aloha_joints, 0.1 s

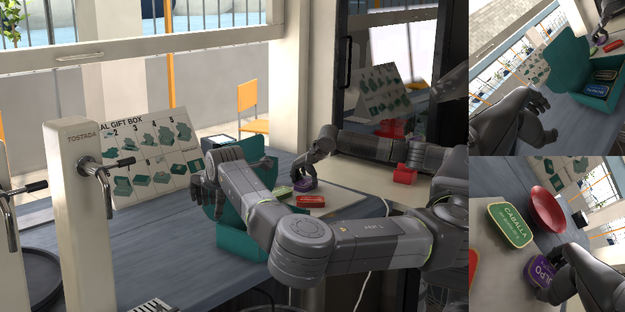R joints 65 54 -56 73 47 -69 19, 598 -468 26, -4 -24 -97, 99 -12 -2, 50, tips 16 14 124, 21 80 125, 4 79 125, -12 78 121, -28 74 110. L joints 103 57 -89 95 100 -49 -3, 550 208 203, 20 -17 -97, -73 63 -26, 41, tips 15 -18 124, 21 -75 125, 4 -75 125, -13 -75 122, -28 -78 109. Torso joints 379. Base. Camera -116 1232 729, 48 -82 -31, -86 -50 -2
[1.795, 1.000, -1.552, 1.659, 1.752, -0.856, -0.053, 0.43, 0.015, -0.018, 0.124, 0.021, -0.075, 0.125, 0.004, -0.075, 0.125, -0.013, -0.075, 0.122, -0.028, -0.078, 0.109, 1.139, 0.939, -0.980, 1.281, 0.827, -1.198, 0.337, 0.52, 0.016, 0.014, 0.124, 0.021, 0.080, 0.125, 0.004, 0.079, 0.125, -0.012, 0.078, 0.121, -0.028, 0.074, 0.110, 0.379, 0.000, 0.000, 0.000]

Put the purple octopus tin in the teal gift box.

[1.795, 1.000, -1.552, 1.659, 1.753, -0.856, -0.053, 0.43, 0.015, -0.019, 0.124, 0.021, -0.075, 0.125, 0.004, -0.075, 0.125, -0.013, -0.076, 0.122, -0.028, -0.078, 0.109, 1.169, 0.943, -0.971, 1.293, 0.838, -1.237, 0.325, 0.37, 0.017, 0.040, 0.119, 0.021, 0.063, 0.123, 0.004, 0.070, 0.123, -0.012, 0.074, 0.121, -0.028, 0.074, 0.110, 0.379, 0.000, 0.000, 0.000]
